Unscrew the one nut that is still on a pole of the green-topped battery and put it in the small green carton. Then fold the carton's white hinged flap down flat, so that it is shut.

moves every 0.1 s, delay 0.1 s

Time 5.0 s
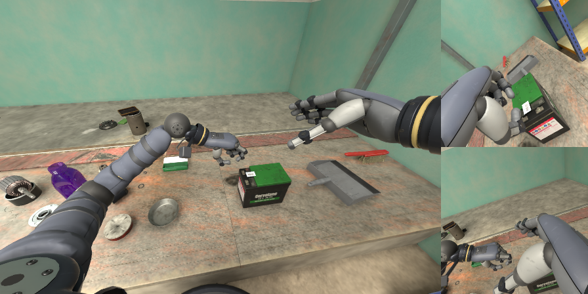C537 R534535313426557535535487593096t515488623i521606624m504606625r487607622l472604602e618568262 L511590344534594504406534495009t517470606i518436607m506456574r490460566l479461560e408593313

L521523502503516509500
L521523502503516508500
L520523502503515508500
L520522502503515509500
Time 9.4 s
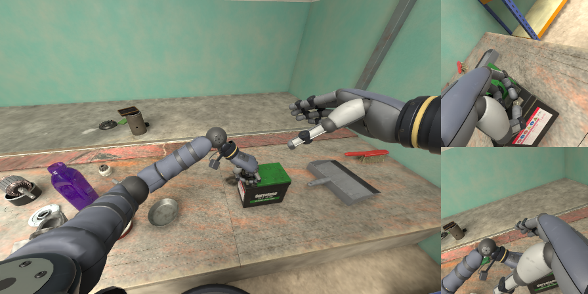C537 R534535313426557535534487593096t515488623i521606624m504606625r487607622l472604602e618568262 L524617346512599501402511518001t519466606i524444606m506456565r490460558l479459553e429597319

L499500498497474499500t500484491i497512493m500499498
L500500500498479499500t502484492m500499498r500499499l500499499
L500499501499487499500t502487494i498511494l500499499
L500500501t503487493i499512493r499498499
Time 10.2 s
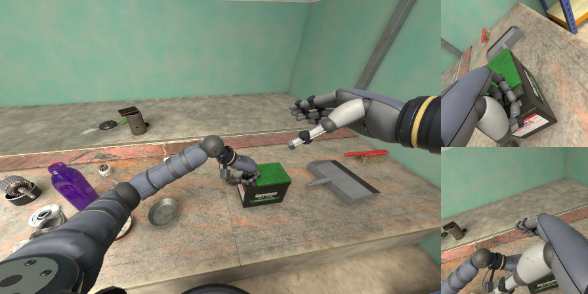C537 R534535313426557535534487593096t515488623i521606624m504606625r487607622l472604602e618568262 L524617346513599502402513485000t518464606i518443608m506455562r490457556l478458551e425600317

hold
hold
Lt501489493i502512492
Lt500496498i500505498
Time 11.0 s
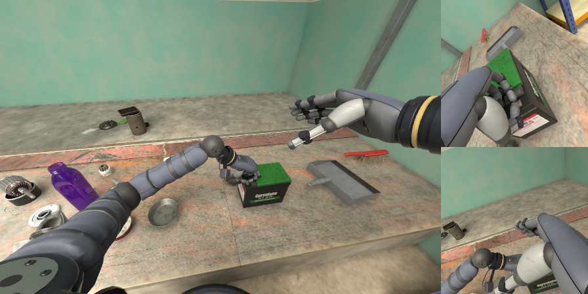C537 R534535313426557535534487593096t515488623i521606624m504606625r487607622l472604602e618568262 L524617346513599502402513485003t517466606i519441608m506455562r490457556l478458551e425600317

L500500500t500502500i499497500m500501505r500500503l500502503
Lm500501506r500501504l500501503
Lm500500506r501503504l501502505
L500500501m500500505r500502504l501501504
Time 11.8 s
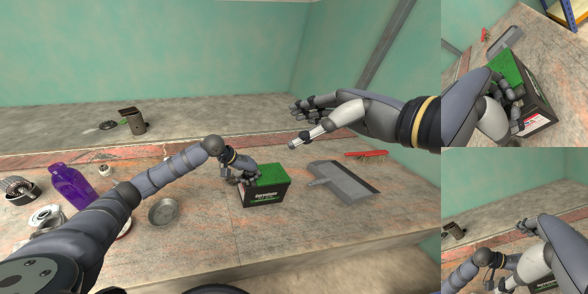C537 R534535313426557535534487593096t515488623i521606624m504606625r487607622l472604602e618568262 L525617347512599502402512485005t517467606i518439607m506456571r490460564l479461557e426600317

hold
L500500500t500498500m500500503r500500502l500500502
L500500499t501497499i500502499m500500502
Lt501495498i501504498m500500498r500499498l500500499
Lt501494497i501506497r500500497l501500497
Lm500500497r500500497l501499497
Lt500495498i500503499m500500497r500500497l501499498
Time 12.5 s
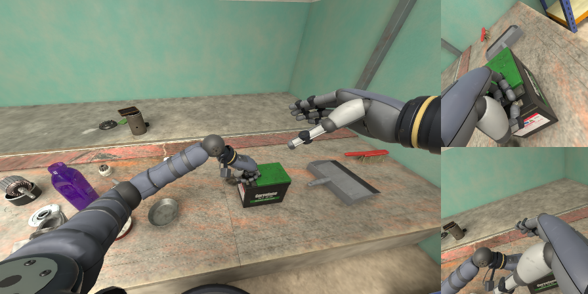C537 R534535313426557535534487593096t515488623i521606624m504606625r487607622l472604602e618568262 L524617346512599502402512485000t518464605i519443605m506456570r490460563l479461557e425599317

Lm500500497l501499498
Lt500495498i500503500m500500497r500500497l500500498
Lt501494498m500500497l500500498
Li501504500m500500497r500499497l500500498
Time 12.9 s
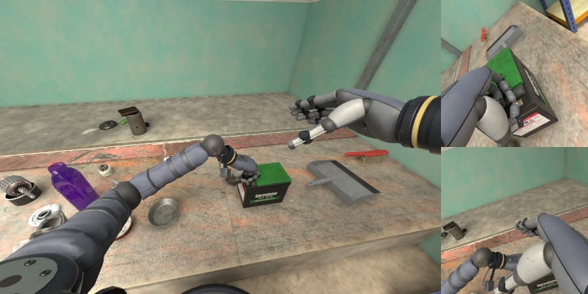C537 R534535313426557535534487593096t515488623i521606624m504606625r487607622l472604602e618568262 L524617346512599502402512485000t518464605i519444605m506456567r490460559l479460554e425599317

Lt501493497i501504499m500500497l500499498
Lm500499498
Lr500499499l500499499
Lm500499499l500499499
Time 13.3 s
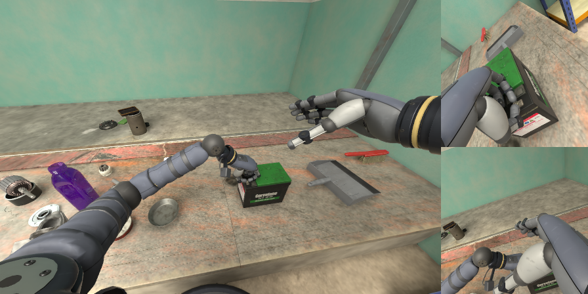C537 R534535313426557535534487593096t515488623i521606624m504606625r487607622l472604602e618568262 L524617346512599502402512485000t518464606i519445606m506455563r490458557l478458551e425599317

Li501506497m500500501r500500501l500500501
Lt500500499i500499499m500501502r500501502
Lt500503500i501495500m500501503r500501503l501501502
Lt498503500i502495500m500500503l501501502
Lt495501500i504498500r500500502
Lt493499500i506501500m500500502r500500502l500500502
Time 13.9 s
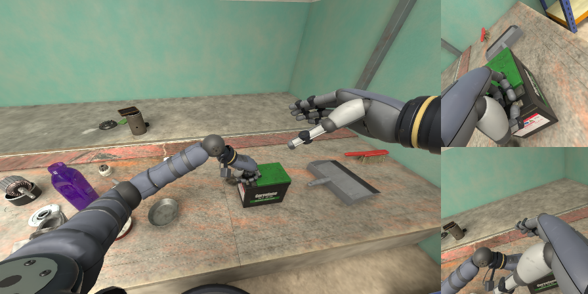C537 R534535313426557535534487593096t515488623i521606624m504606625r487607622l472604602e618568262 L525617346512599502402512485002t517466606i521441606m506456566r490459559l479459554e426599317

Lt493499500i505503500m500500502
Lt497497500i502504500r500500502
Lt502494499i498507499l500500501
Lt506491498i495509497m500500501
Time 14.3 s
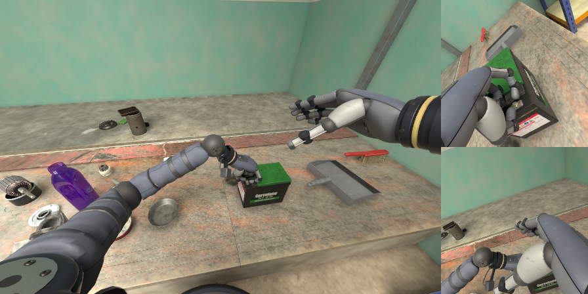C537 R534535313426557535534487593096t515488623i521606624m504606625r487607622l472604602e618568262 L525617346512599502402512485000t510464606i527444606m506456568r490459562l478459555e426599317

Lt508492498
Li496507496
Lt507492496
Lm500500501r500501501l501500501
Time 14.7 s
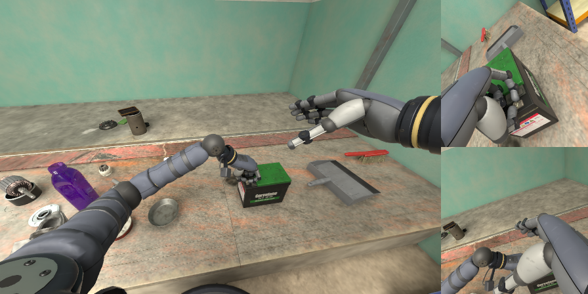C537 R534535313426557535534487593096t515488623i521606624m504606625r487607622l472604602e618568262 L525617346512599502402512485000t513463607i524445607m506456569r491459562l478459556e426599317

Lt507492496
Lt507492495r500500501
Lt506491495i497508494
hold
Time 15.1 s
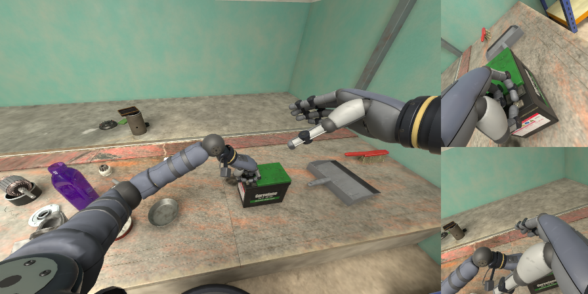C537 R534535313426557535534487593096t515488623i521606624m504606625r487607622l472604602e618568262 L525617346512599502402512485000t516464606i523445608m506456570r491460564l479459557e426599317

Lt505491495
Lt502499500i500501499
Lt502501500i500498499
Lt502502499i500496498
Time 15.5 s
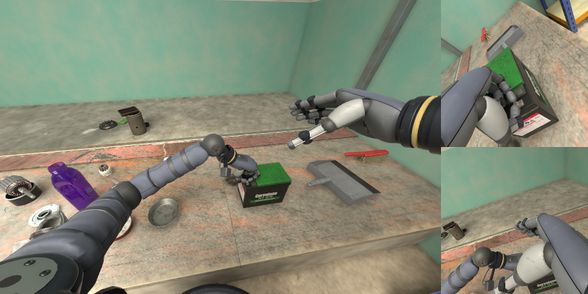C537 R534535313426557535534487593096t515488623i521606624m504606625r487607622l472604602e618568262 L525617346512599502402512485000t518464606i519444607m506456570r491460564l479459557e426599317

Lt500502499
L500500500t496501500i503498500
Lt493500500i507501500
Lt491499500i508503500
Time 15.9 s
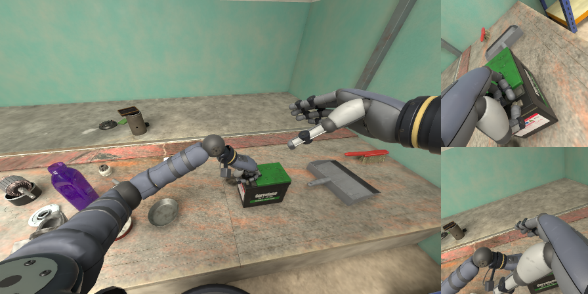C537 R534535313426557535534487593096t515488623i521606624m504606625r487607622l472604602e618568262 L525617346512599502402512485003t517466606i521440606m506456570r491460564l479459557e426599317

Lt494498500i505504500
Lt499495499i500505499
Lt505492498i496508497
Lt507490497i495509496
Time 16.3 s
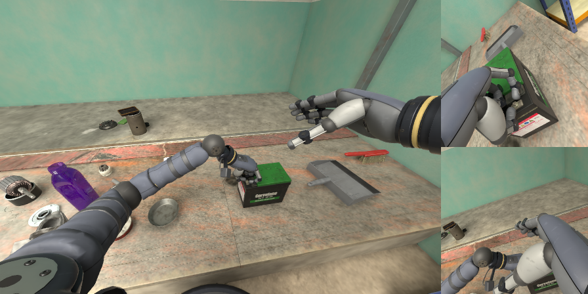C537 R534535313426557535534487593096t515488623i521606624m504606625r487607622l472604602e618568262 L525617346512599502402512485000t510463605i526446605m506456570r491460564l479459557e425599317

Lt507493498i496507497
hold
Lt506492496i495507495
Lt506492496
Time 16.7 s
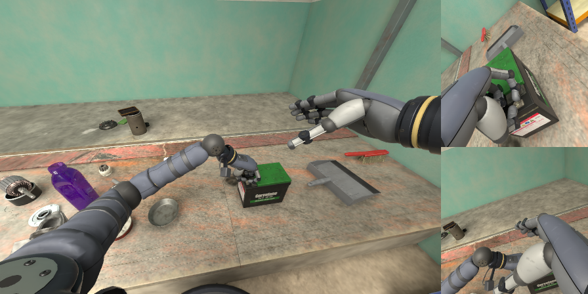C537 R534535313426557535534487593096t515488623i521606624m504606625r487607622l472604602e618568262 L524617347512599502402512485000t514463607i525446607m506456570r491460564l479459557e426599317

Lt506492495i496507495
Lt506491495
hold
Lt505490495
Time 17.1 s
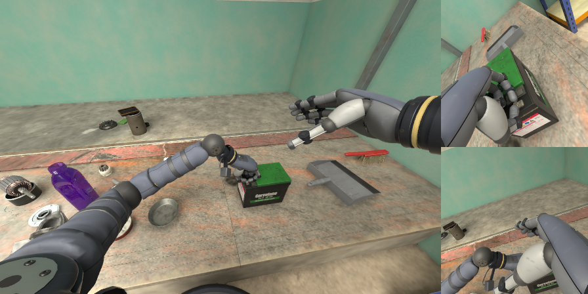C537 R534535313426557535534487593096t515488623i521606624m504606625r487607622l472604602e618568262 L525617346512599502402512485000t516464607i520444607m506456570r491460564l479459557e426599317

Li501508495
Lt503501499i500500499
Lt503502499i499497499
Li499496499
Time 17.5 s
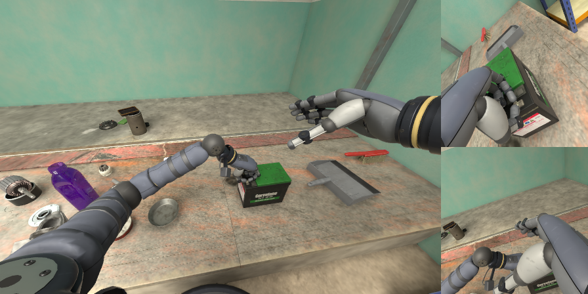C537 R534535313426557535534487593096t515488623i521606624m504606625r487607622l472604602e618568262 L525617346512599502402512485000t518465606i519444607m506456570r491460564l479459557e426599317

Lt498502500i502497500
Lt494500500i506499500
Lt491499501i508502500
Lt492498501i506503500
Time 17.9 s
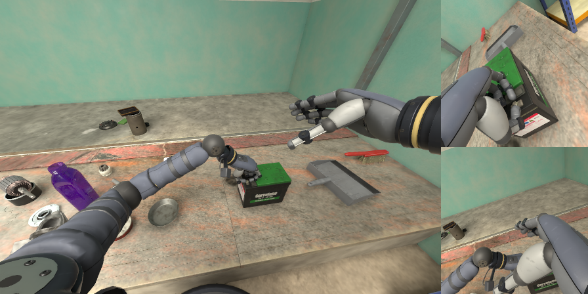C537 R534535313426557535534487593096t515488623i521606624m504606625r487607622l472604602e618568262 L525617346512599502402512485003t516466606i523441606m506456570r491460564l479459557e426599317

Lt497496500i502505499
Lt502493498i497507497
Lt506491497i495509496
Lt507493497
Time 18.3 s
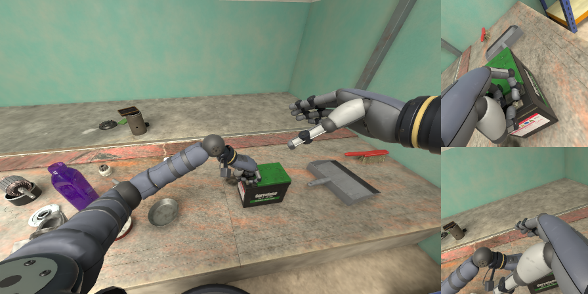C537 R534535313426557535534487593096t515488623i521606624m504606625r487607622l472604602e618568262 L525617346512599502402512485000t511462606i526446605m506456570r491460564l479459557e425599317

hold
Li496507496
Lt506493496
hold
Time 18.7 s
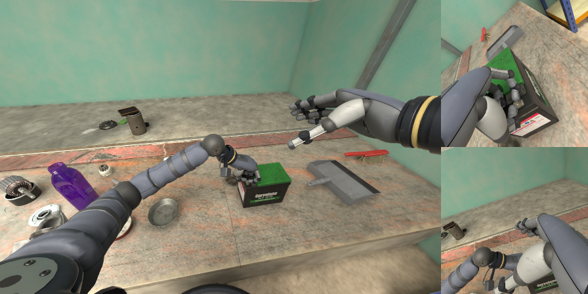C537 R534535313426557535534487593096t515488623i521606624m504606625r487607622l472604602e618568262 L525617347512599502402512485000t514463607i525446607m506456570r491460564l479459557e426599317

Lt506492495i496507495
Lt506492495
hold
Lt505491495i499508495
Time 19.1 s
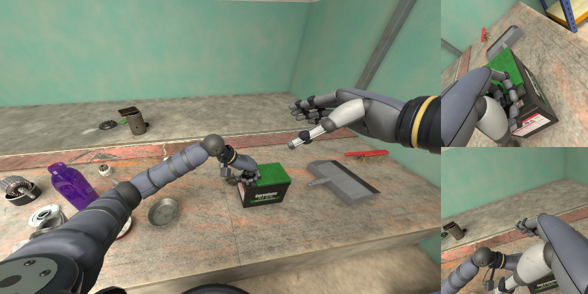C537 R534535313426557535534487593096t515488623i521606624m504606625r487607622l472604602e618568262 L525617346512599502402512485000t517464607i521444607m506456570r491460564l479459557e426599317

Lt502500499i498500499
Lt503502499i499498499
Lt502502499i499496499
Lt500502500i501496500
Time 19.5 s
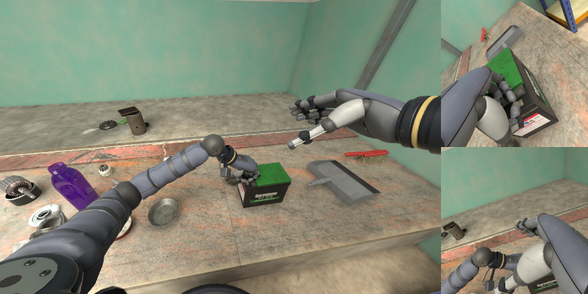C537 R534535313426557535534487593096t515488623i521606624m504606625r487607622l472604602e618568262 L525617346512599502402512485001t519465606i519443606m506456570r491460564l479459557e425599317

Lt495501500i504498500
Lt492500500i507501500
Lt491499500i507503500
Lt495497500i504504500
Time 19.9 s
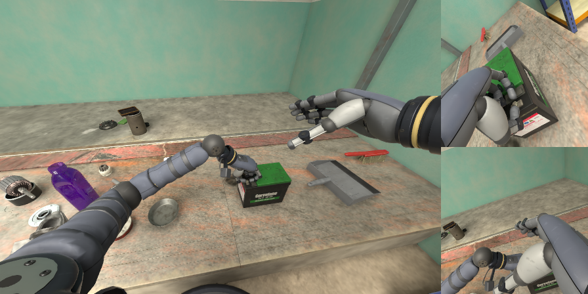C537 R534535313426557535534487593096t515488623i521606624m504606625r487607622l472604602e618568262 L525617346512599502402512485003t513466605i524441606m506456570r491460564l479459557e425600317

Lt500494499i499506498
Lt505491498i495509497
Lt506491497i495509496
Lt507493498i497507497
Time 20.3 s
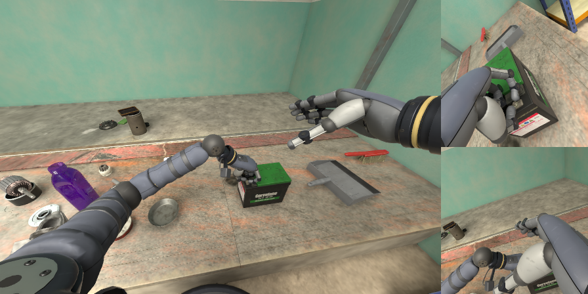C537 R534535313426557535534487593096t515488623i521606624m504606625r487607622l472604602e618568262 L525617346512599502402512485000t511462606i525446606m506456570r491460564l479459557e425599317

Li497507496
Lt506493496
Lt506493496
Lt506492495
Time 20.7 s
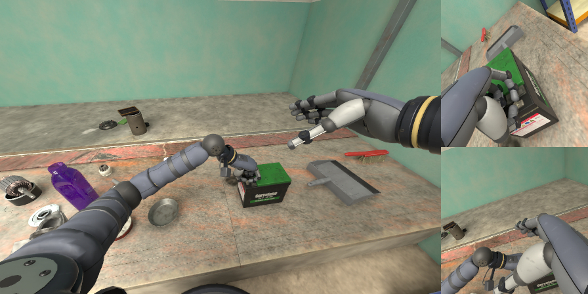C537 R534535313426557535534487593096t515488623i521606624m504606625r487607622l472604602e618568262 L525617346512599502402512485000t514463607i523445607m506456570r491460564l479459557e426599317

Li498508495
Lt505491495
Lt505491495
hold
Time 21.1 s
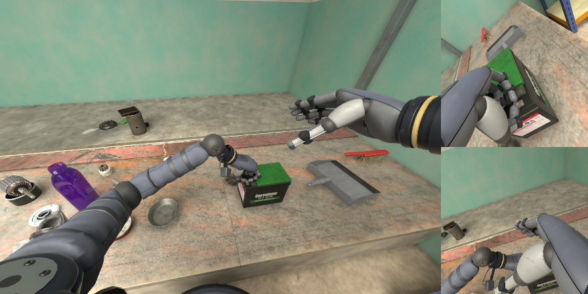C537 R534535313426557535534487593096t515488623i521606624m504606625r487607622l472604602e618568262 L525617346512599502402512485000t517464607i520444607m506456570r491460564l479459557e426599317

Lt503501499i499499499
Lt503502499i499496499
Lt502502499i499496499
Lt497502500i502497500
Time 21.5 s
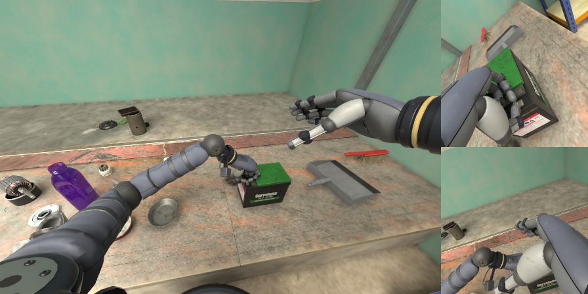C537 R534535313426557535534487593096t515488623i521606624m504606625r487607622l472604602e618568262 L525617346512599502402512485001t519465606i519442606m506456570r491460564l479459557e425599317

Lt493501500i506500500
Lt491499500i508502500
Lt493498500i505503500
Lt498495500i501505499
